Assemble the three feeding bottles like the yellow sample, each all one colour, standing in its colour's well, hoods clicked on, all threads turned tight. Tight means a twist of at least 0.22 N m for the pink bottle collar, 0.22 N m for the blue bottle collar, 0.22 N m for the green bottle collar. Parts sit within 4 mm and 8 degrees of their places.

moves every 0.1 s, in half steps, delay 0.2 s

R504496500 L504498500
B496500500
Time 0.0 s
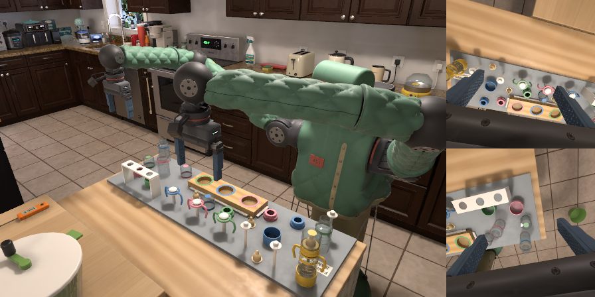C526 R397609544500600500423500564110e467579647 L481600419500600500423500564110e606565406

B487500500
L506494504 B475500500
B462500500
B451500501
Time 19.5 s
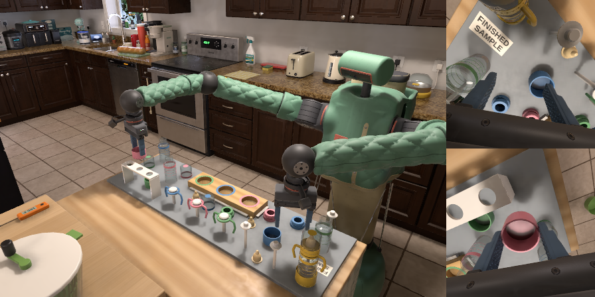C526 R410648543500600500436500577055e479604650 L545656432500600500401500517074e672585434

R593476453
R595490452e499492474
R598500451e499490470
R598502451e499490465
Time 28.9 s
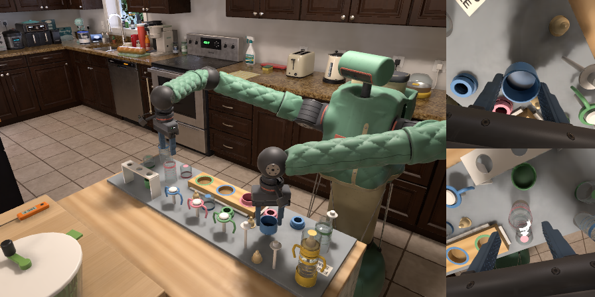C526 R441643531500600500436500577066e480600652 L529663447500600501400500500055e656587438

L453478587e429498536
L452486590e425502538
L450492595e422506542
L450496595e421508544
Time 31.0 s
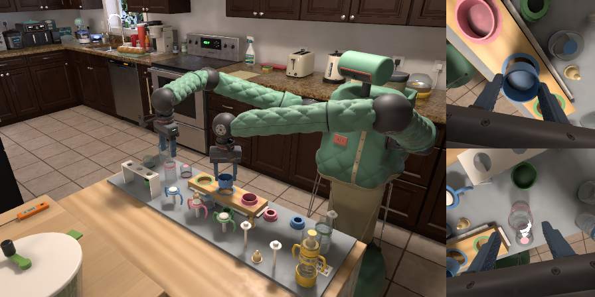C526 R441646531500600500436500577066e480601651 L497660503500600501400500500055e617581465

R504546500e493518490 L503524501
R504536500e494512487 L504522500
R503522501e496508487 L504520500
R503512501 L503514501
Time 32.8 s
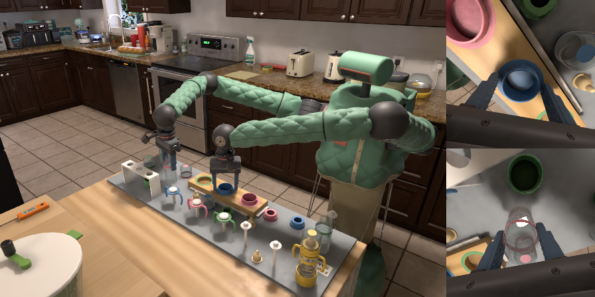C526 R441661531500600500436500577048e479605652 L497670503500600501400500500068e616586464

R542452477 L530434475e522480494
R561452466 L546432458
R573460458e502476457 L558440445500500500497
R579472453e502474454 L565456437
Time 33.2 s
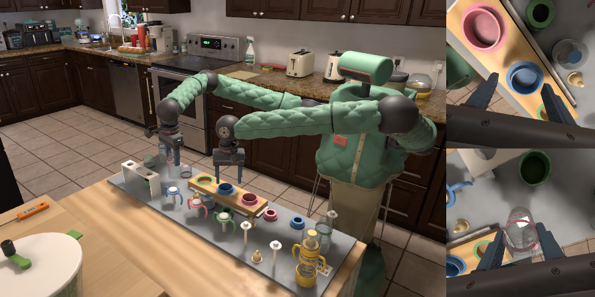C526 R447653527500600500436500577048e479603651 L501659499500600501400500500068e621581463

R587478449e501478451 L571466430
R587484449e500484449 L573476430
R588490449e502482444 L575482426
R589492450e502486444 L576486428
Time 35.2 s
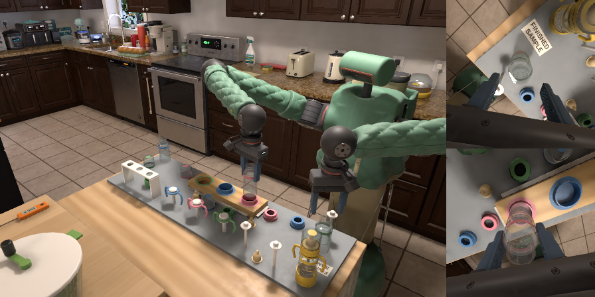C526 R518646485500600500436500577048e488582608 L568644432500600501400500500065e695579433

hold
hold
hold
R500498504 L500496504
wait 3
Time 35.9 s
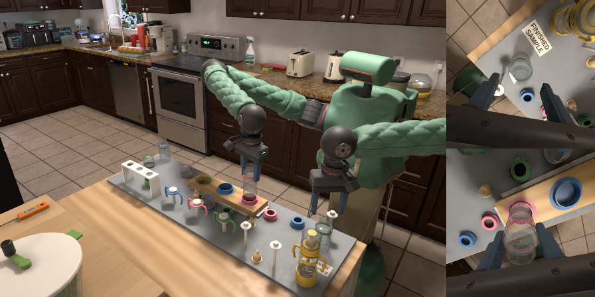C526 R518646485500600500436500577048e488582608 L568644432500600501400500500065e695579433

hold
R501502502
R501508502
R501518502
R503526501
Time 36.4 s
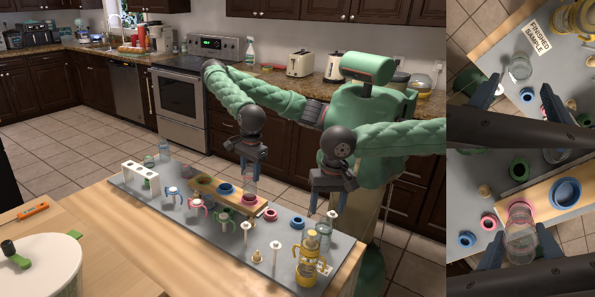C526 R518647485500600500436500577048e488582608 L568644433500600501400500500065e695579433

R503528501
R503526501
R503524501e497514484
R503524501e497512484
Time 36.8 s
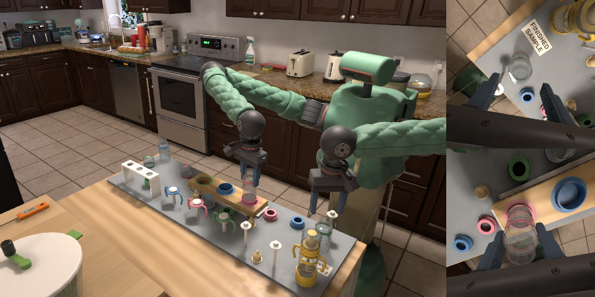C526 R518652485500600500436500577048e487585608 L568644433500600501400500500065e695579433

R501516502e497512484
R501508502e498512486
hold
hold
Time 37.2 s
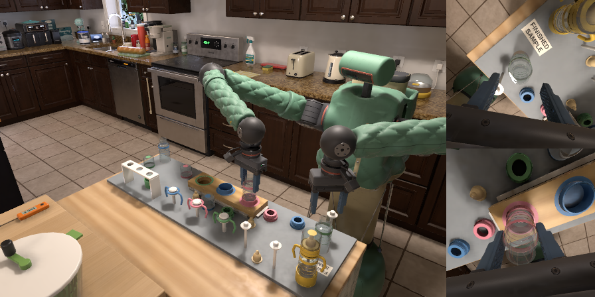C526 R518657485500600500436500577048e486586607 L568644433500600501400500500065e695579433

hold
hold
R501498502500500500514
hold
hold
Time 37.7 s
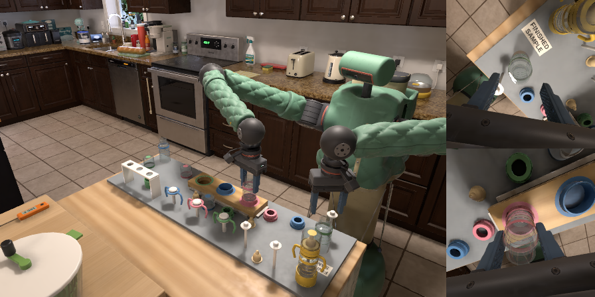C526 R518658485500600500436500577048e486586607 L568644433500600501400500500065e695579433

hold
R503488501
R503474501
R501450502
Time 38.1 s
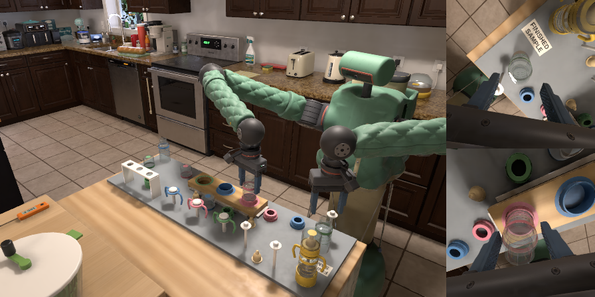C526 R518658485500600500436500577062e486587607 L568644433500600501400500500065e695579433

R500426504e511478495
R487420511498500501500e510476506
R468430522497500504500
R442458537497500504500
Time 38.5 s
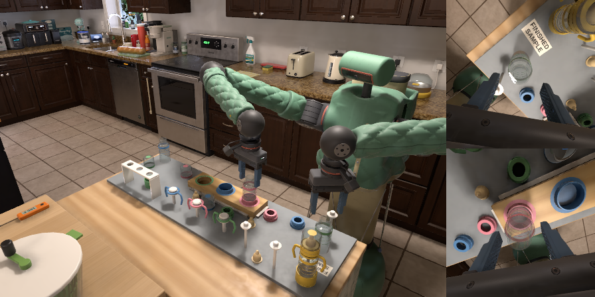C526 R518649485500600500436500577062e487583608 L568644433500600501400500500065e695579433

R422488546496500506500e483522548
R412514553496500506512e481530553
R407524556495500507500e480536561
R407528556495500507500e479542559 L503496501
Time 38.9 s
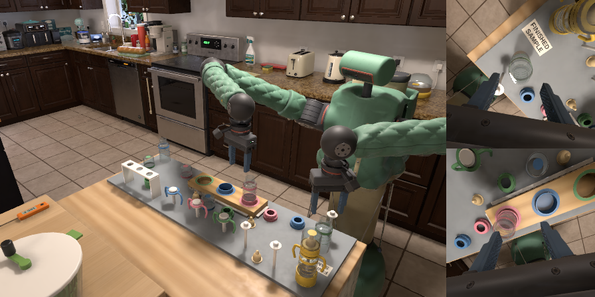C526 R507640492497600498436500577062e486583618 L568644433500600501400500500065e695579433

R411526554495500507500e482540555
R411528554495500507500e485540552
R410530557495500507500e488540553
R411530554495500507500e489540547
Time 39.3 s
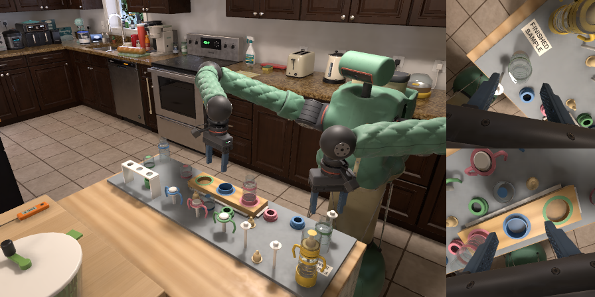C526 R486646503493600494436500576074e482590634 L568643433500600501400500500065e695579433

R411528554495500509500e491540546
R409528555495500509500e492540544
R409528555495500507500e494538543
R412528553495500507500e496536538
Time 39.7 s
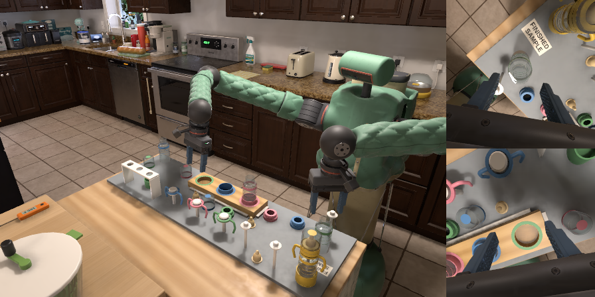C526 R467653515488599490435500576074e480598647 L568644433500600501400500500065e695579433

R412528553495500507500e497536535
R421526549495500507500e498532528
R431522542496500506500e498526519
R452514530498502505500
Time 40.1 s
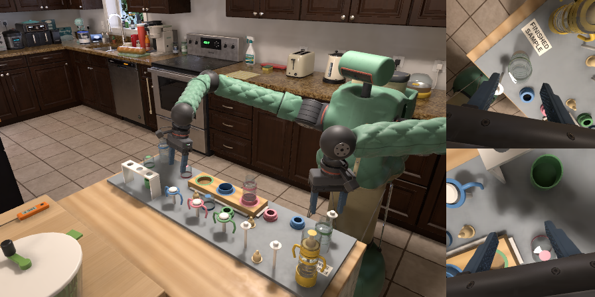C526 R447660526484598485435501576074e480606659 L568644433500600501400500500065e695579433

R473508517
R488502508499500503500
R497500504
hold
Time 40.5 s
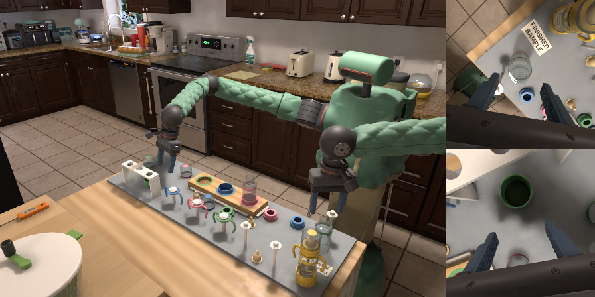C526 R435664533481597484436500577074e480611664 L568643433500600501400500500065e696579433

R503496501
hold
hold
hold
R505494497
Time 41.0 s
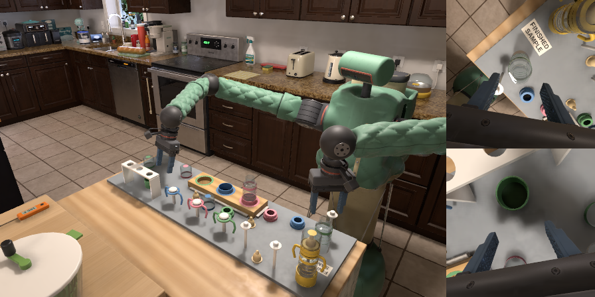C526 R434665534480597483436500576074e480611665 L568644433500600501400500500065e695579433

hold
hold
hold
R492504493
R481510483
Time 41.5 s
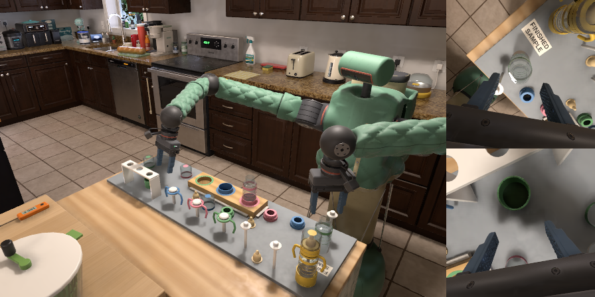C526 R434665533480597483436500576074e480611665 L568644433500600501400500500065e695579433

R473516475
R468516471e489496450
R468516471e490494447
R470514474e490496447
